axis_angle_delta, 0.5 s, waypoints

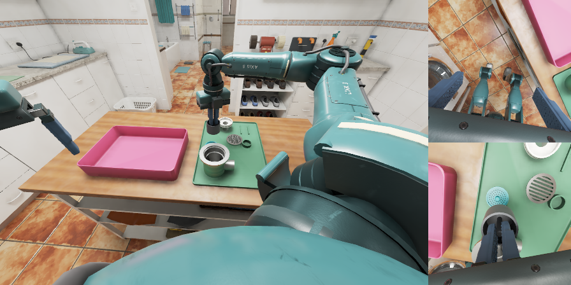R 443 -368 165, 1 0 -100, -34 -94 0, 9. L 410 76 298, 0 0 -100, 0 -100 0, 110. Base. Head -42 43. Camera 91 -55 487, 54 -49 -68, -67 -74 0

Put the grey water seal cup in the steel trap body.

right position: -9.0 7.2 -0.1; rotation: 0.67 0.74 -0.06 0.5; gripper: 0.0
left position: 0.0 0.0 0.0; rotation: 0.36 -0.93 -0.06 0.1
base: 0.0 0.0 0.0
